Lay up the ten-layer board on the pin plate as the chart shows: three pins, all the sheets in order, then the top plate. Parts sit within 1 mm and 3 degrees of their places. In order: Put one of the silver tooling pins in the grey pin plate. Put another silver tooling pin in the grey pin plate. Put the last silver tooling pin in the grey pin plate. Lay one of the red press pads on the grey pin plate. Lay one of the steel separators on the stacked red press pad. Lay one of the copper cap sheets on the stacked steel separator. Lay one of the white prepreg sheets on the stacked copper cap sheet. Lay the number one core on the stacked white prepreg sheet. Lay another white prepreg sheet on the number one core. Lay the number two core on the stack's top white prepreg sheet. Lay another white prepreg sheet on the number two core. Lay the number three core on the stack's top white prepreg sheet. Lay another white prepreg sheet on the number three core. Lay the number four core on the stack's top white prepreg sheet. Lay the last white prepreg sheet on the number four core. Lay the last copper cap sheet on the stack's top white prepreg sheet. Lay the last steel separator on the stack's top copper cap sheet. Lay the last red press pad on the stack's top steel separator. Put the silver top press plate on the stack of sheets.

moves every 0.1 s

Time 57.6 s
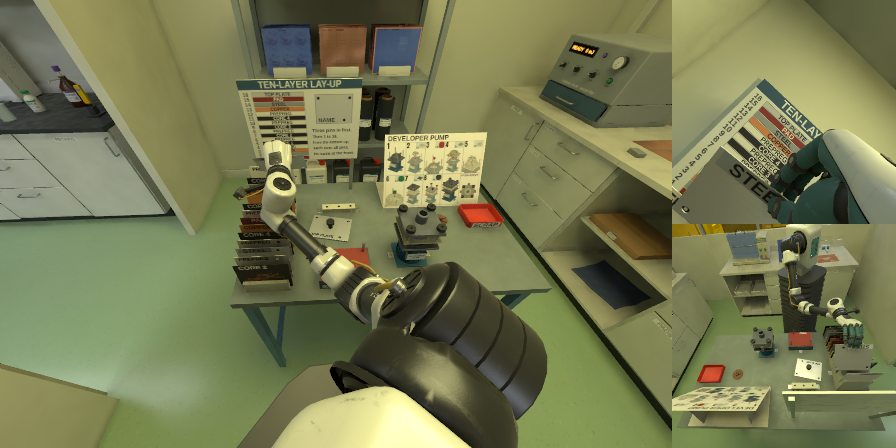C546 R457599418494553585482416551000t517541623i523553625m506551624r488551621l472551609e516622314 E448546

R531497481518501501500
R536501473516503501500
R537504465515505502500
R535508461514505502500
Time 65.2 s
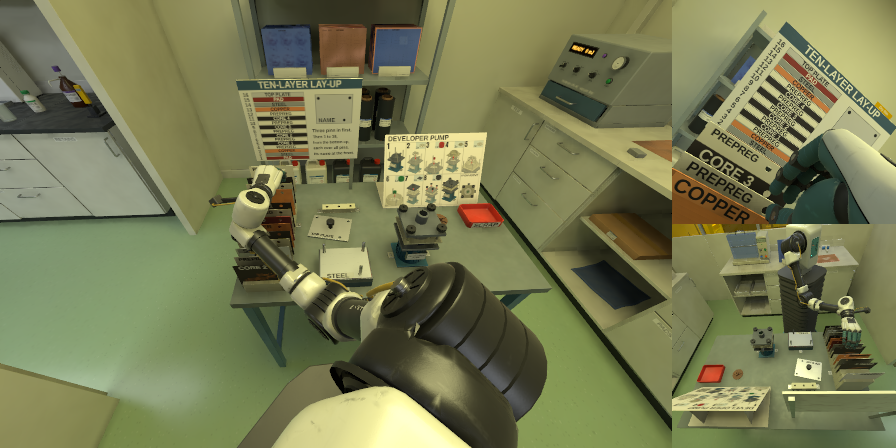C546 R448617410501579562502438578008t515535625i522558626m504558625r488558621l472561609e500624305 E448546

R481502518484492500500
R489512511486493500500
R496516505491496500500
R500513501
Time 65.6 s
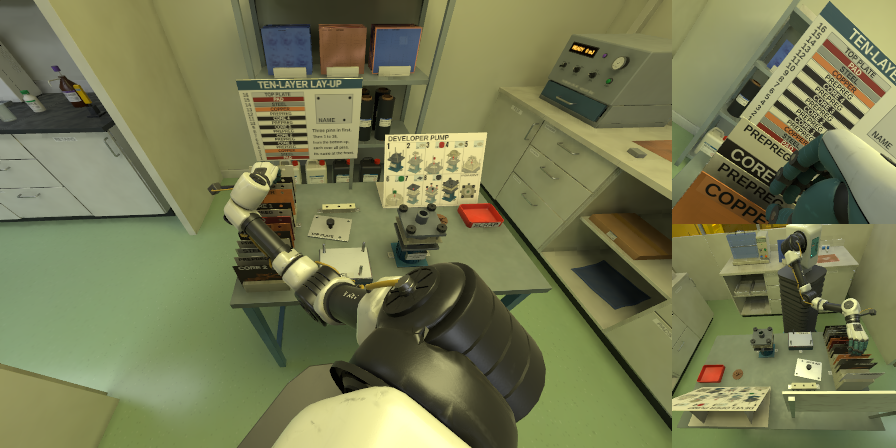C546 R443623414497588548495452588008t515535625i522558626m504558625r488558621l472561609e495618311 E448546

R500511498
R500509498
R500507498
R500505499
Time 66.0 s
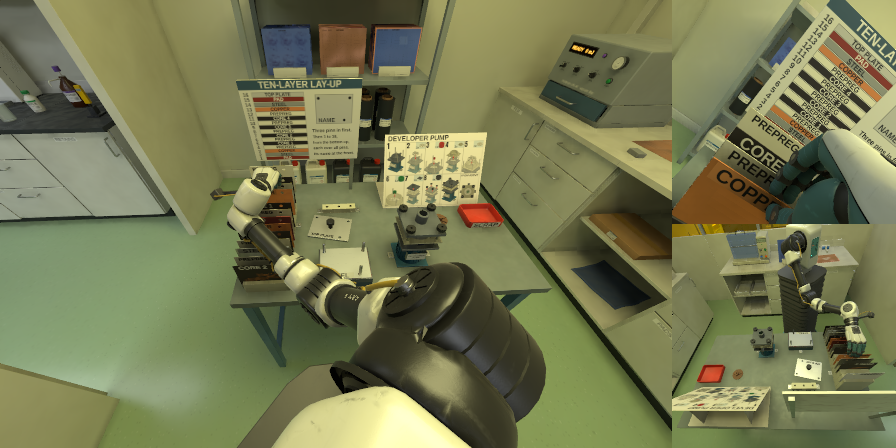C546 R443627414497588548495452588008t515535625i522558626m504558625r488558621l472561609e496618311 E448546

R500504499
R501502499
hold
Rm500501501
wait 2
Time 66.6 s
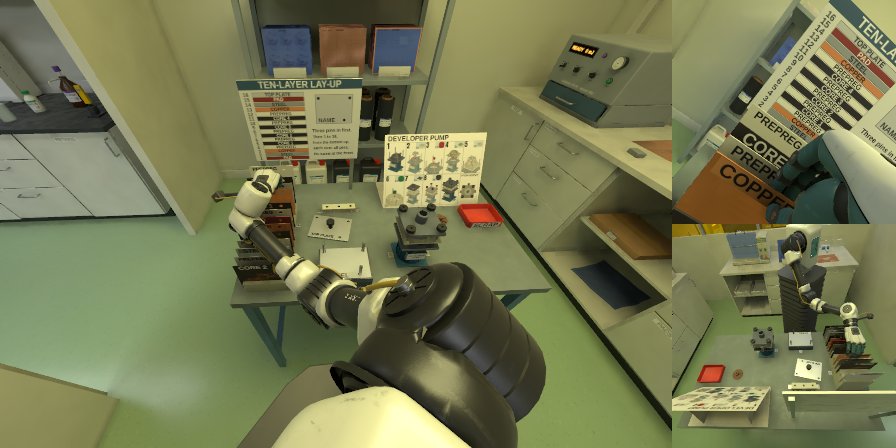C546 R443628414497588548496452588008t515535624i522558626m504557625r488558621l472561609e496619310 E448546

hold
hold
R501498498
hold
R501498498
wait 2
Rt500505500i499494500m500495500r500495500l500496500
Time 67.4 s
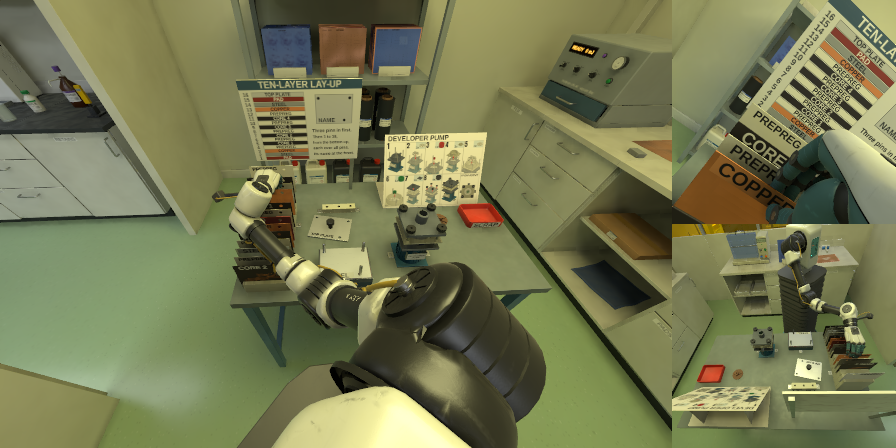C546 R443628414497588548496452588008t515535624i522557626m504558626r488558621l472560609e497619310 E448546

hold
Rt500505500i500494500m500494500r500495500l500496500
Rt500507498i500495498m500498499r500499499l500492500
Rt502522491i499488495m501496497r501497499
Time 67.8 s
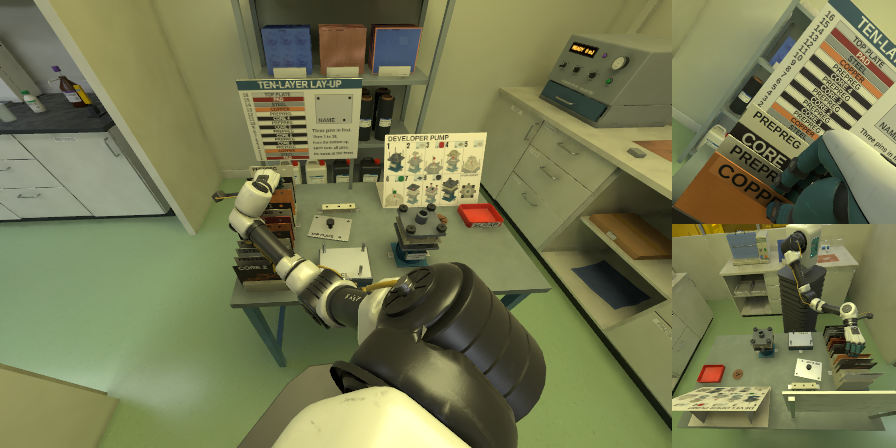C546 R443628414497588548495452588000t515538625i521552626m504553626r487555622l472553609e496619310 E448546

Rt504535482i498481491m501493495r501495498
R500497499t505537479i498480490m501491495
R500493499498500500500t505537479i498479490m500490495l501497500
R500487500496500499500r501494497
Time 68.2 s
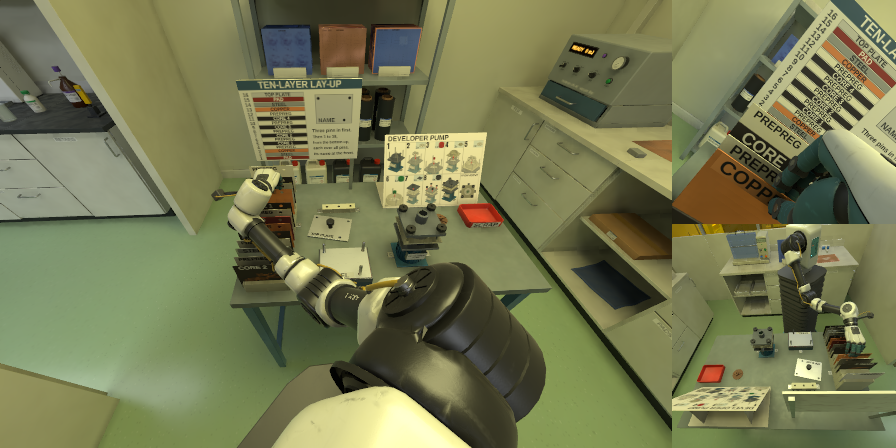C546 R443627414498589545495455589000t516541624i521552626m504553625r488555622l472550610e496619311 E448546

R500482501493499499500t505535480i498478489
R500480501491498499500
R500478499491496499500
R501476497494495499500
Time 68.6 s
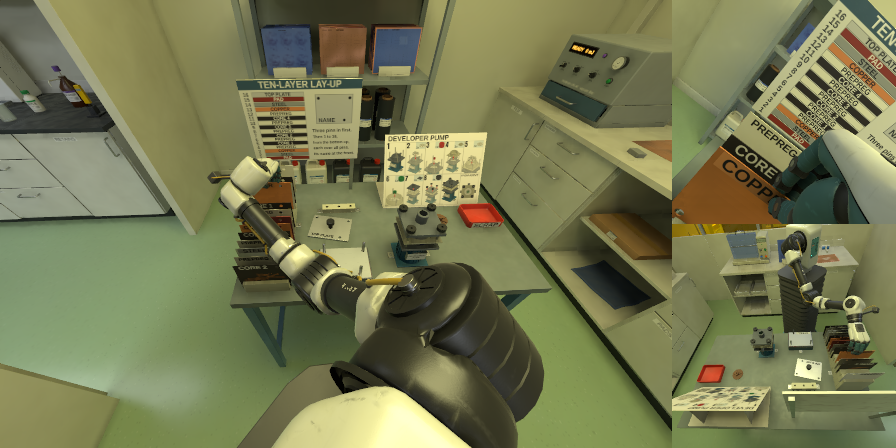C546 R443620414497594534490466594000t516542624i521552626m503552625r488553621l472548609e493614315 E448546

R502473491501495499500
R504473485508496499500r500497499l499501500
R506480481514497499500
R509486481517498500500
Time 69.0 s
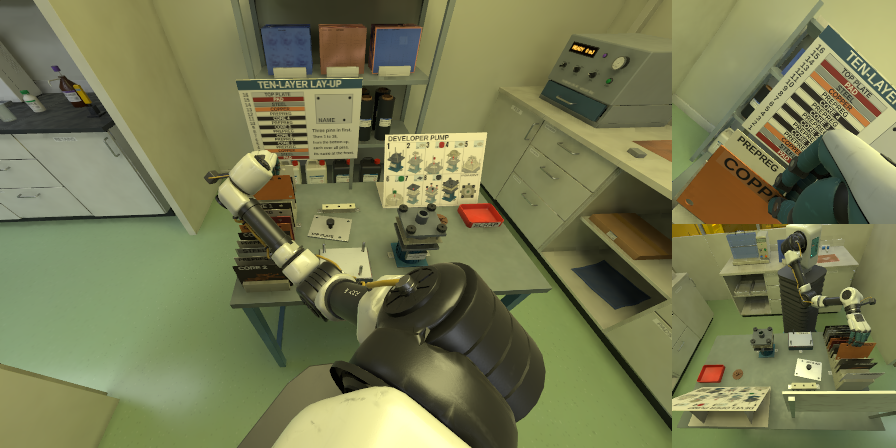C546 R445610408497589546484454587000t516541624i521552626m503551624r488551620l472549609e496617313 E448546

R511490481519498500500
R513491483519499500500
R516491483519499501500
R520491483519499501500
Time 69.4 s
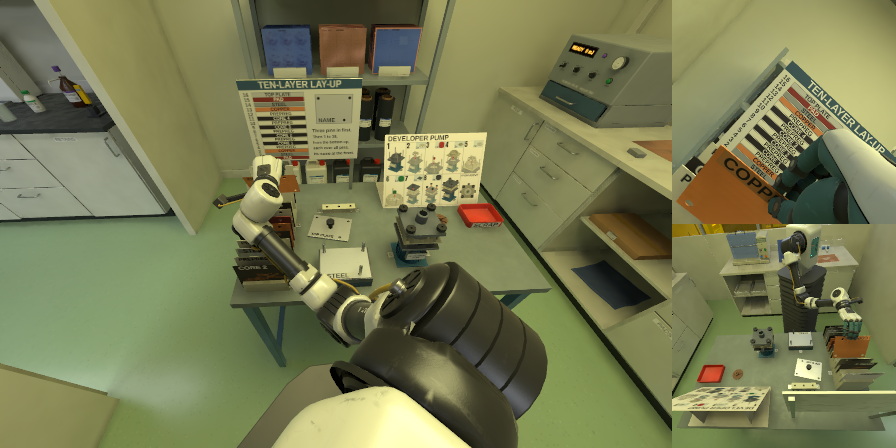C546 R452606402495572569483431571000t516541624i521552626m503551624r488551620l471549609e506626304 E448546

R525492484519499500500
R529493484518499500500
R532497479517502500500
R534503475516506501500
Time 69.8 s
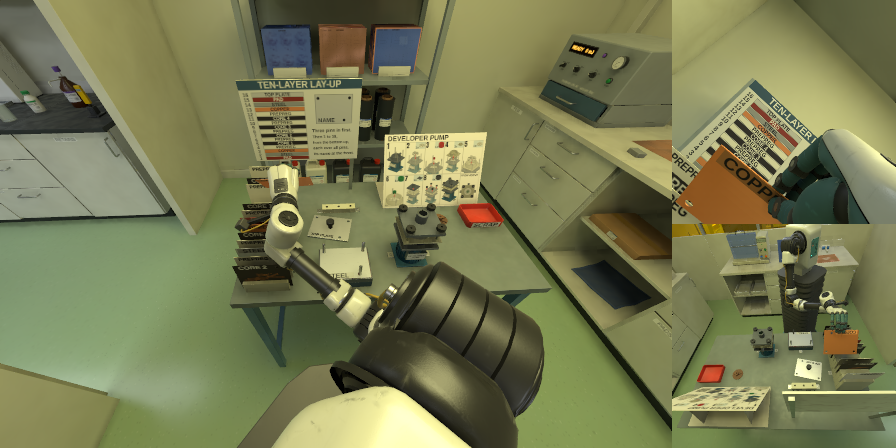C546 R464604395496552585484415551000t516541624i521552626m503551624r488551620l471549609e526631298 E448546

R535511475514509501500
R536518476514511500500
R536525476514510500500
R535528475514508500500
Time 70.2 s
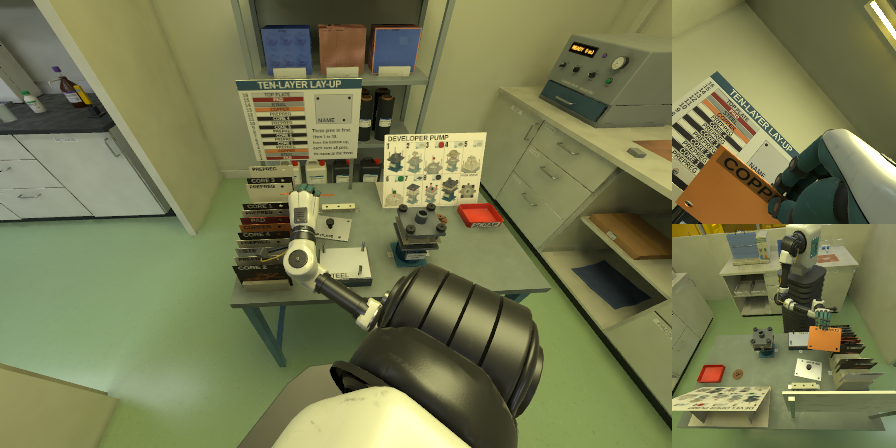C546 R480612385508533594490406534000t516541624i521552626m503551624r488551620l471549609e544632290 E448546

R533529471515504500500
R532528467515501499500
R530527464514499499500
R528527461514496499500
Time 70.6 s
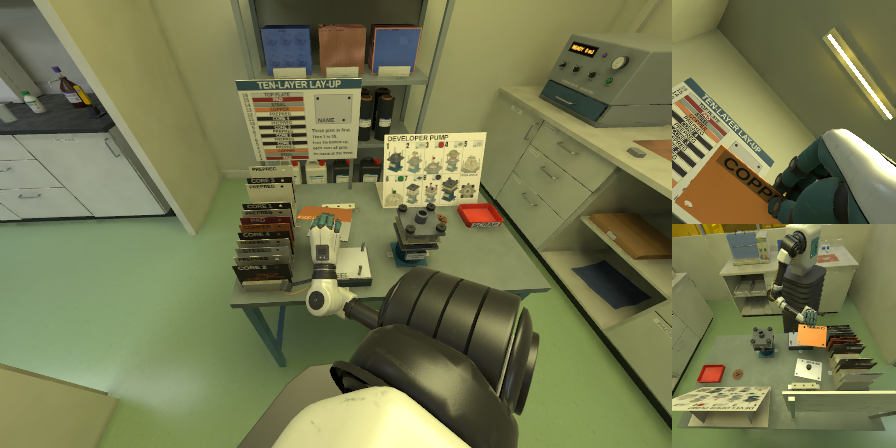C546 R493623370508512599490401513000t516541624i521552626m503551624r488551620l471549609e558628282 E448546

R527526460513494499500
R526525460512493499500
R525525465510492498500
R523526472508492498500
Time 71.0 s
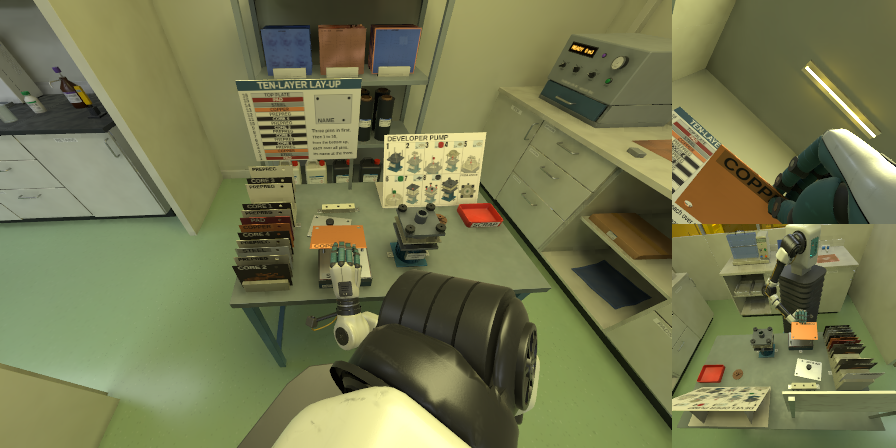C546 R504634355496496600487401496000t516541624i521552626m503551624r488551620l471549609e569623274 E448546

R518523483506494499500
R513519492504496499500t503535480i498477488m501492496r500499500l501499500
R506510498502498499500
R501503500
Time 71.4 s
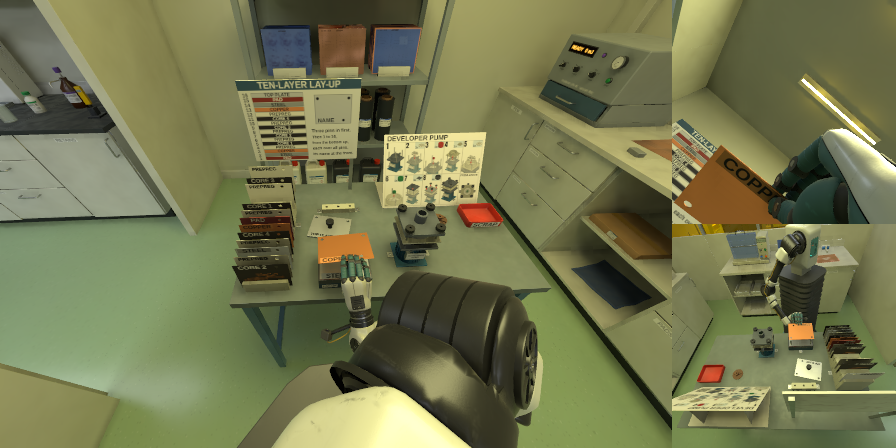C546 R509641351490491599486402490000t516541624i521552626m503551624r488552621l472549609e571622274 E448546

hold
hold
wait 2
R498499501
R497499501
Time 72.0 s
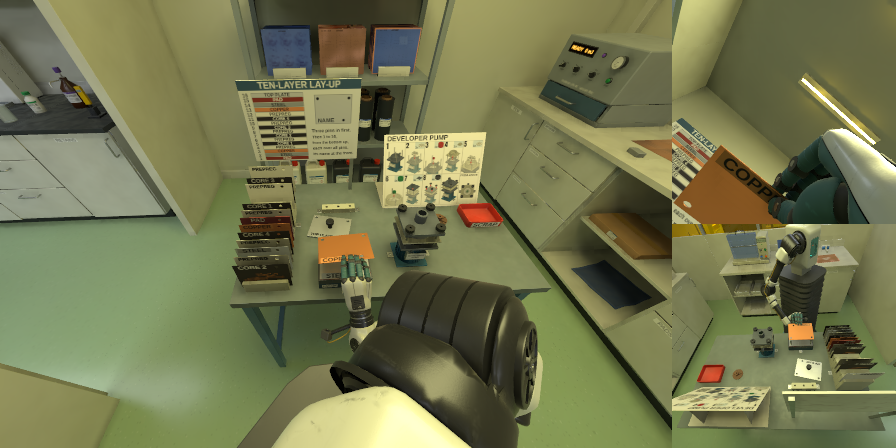C546 R509641351490491599486401490000t516541624i521552626m503551624r488552621l472549609e571622274 E448546

hold
hold
hold
R499512500505502502500
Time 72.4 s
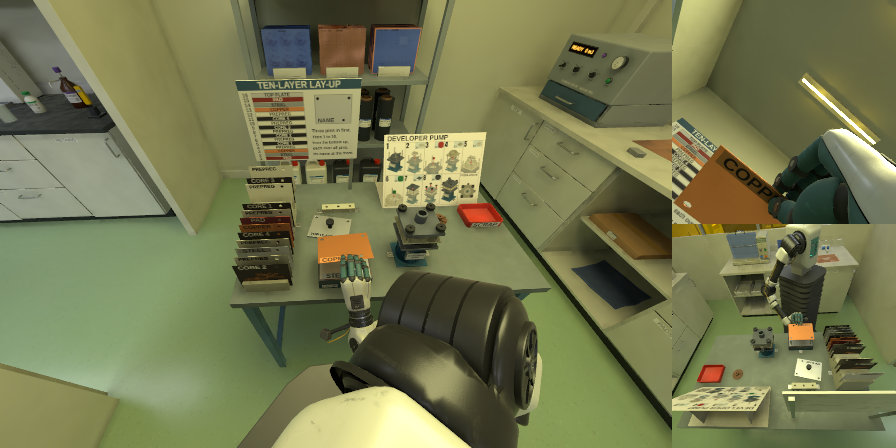C546 R508642351490490599486402489000t516541624i521552626m503551624r488552621l472549609e571623274 E448546

R499523500508503504500
R497520500506502503500
R497510500
R499507499
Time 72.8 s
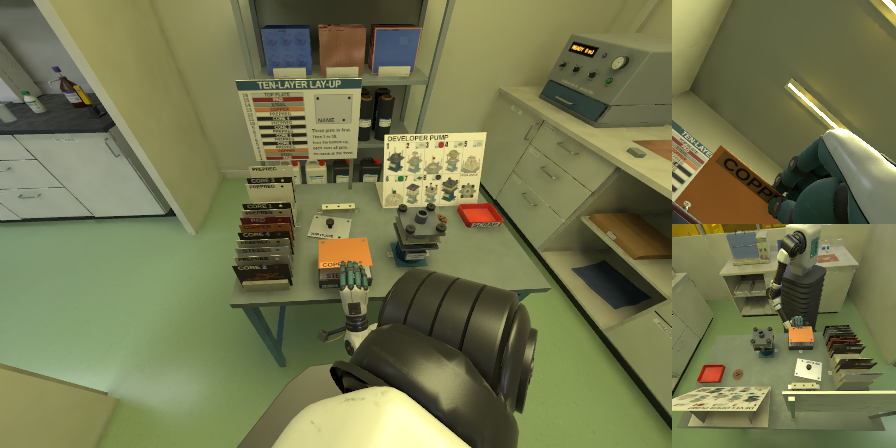C546 R508649351493483598490402482000t516541624i521552626m503551624r488552621l472549609e561628275 E448546

R500507499500500500500
R499508500
R498508500
R498509500
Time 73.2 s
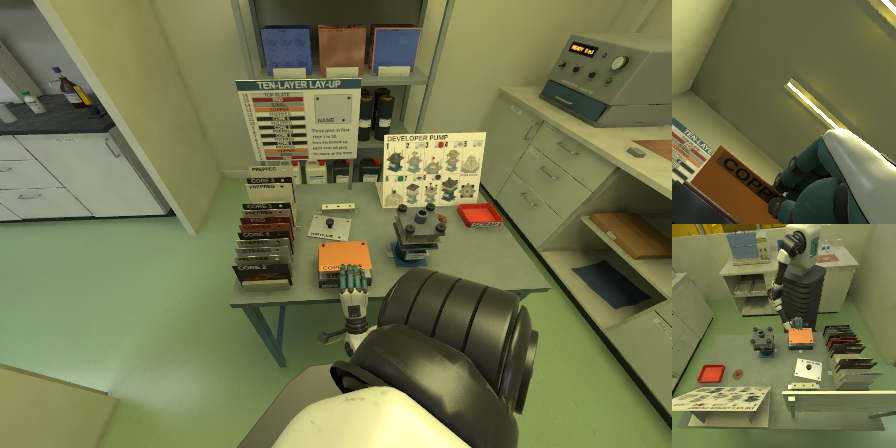C546 R508653351493483598490402482000t516541624i521552626m503551624r488552621l472549609e558629276 E448546

R499509500
R499509500499500500500
R499508500498499500500
R499505500495499500500
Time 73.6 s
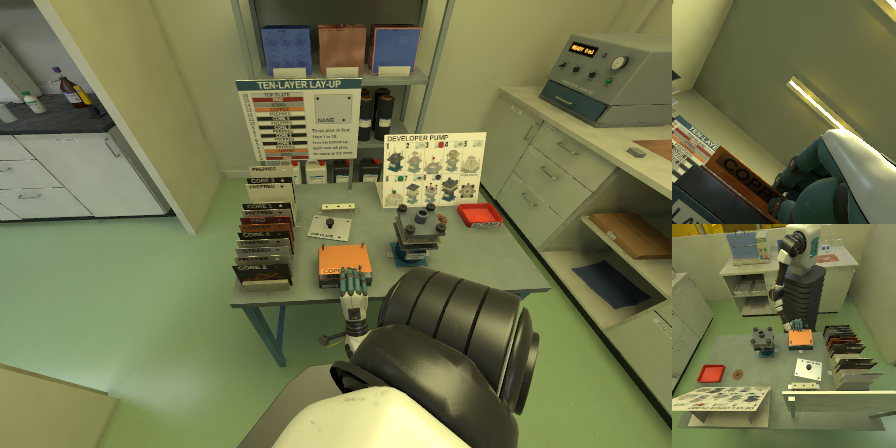C546 R508658351492485599490402484000t516541624i521552626m503551624r488552621l472549609e555630276 E448546

R498501500492500499500
R499498500490501499500
R499497500489501500500
R499498499489500500500t503534481m502493497l500498499
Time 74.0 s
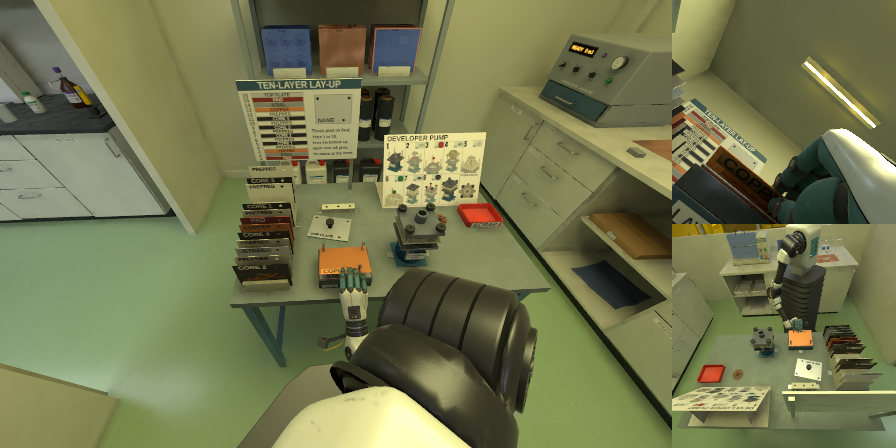C546 R508658352494500600490401500000t516541624i521552626m503551624r488551621l472548609e560629272 E448546

R498498499490500500500
R498498500494500499500
R499499500
hold
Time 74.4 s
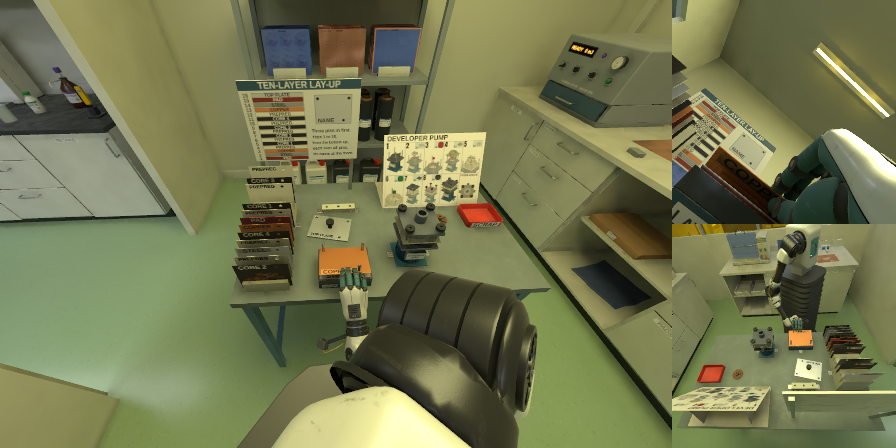C546 R508658352493508599489401507000t516541624i521552626m505551625r488551621l472547609e563627270 E448546

R499499500500500500500m500494497l501501500
hold
hold
Rt501527487i498482492m500496498
Rt500510497i499494498m500498500
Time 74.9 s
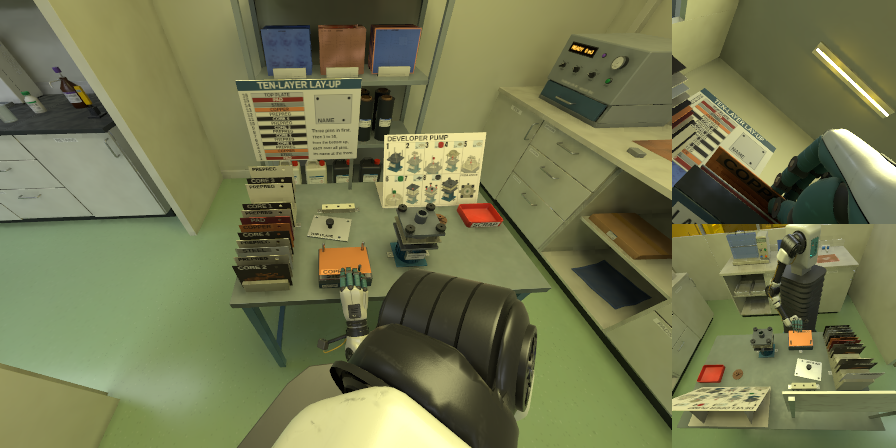C546 R508658352493508599490401507000t516541624i521552626m504551625r488551621l473548609e563627270 E448546

Rt500499500i500501500m500501500r500501500
Rt500497500i500503500m500503500r500504500l499503500
Rt500497499i500504499m500504499r500505500l499504500
Ri500503500
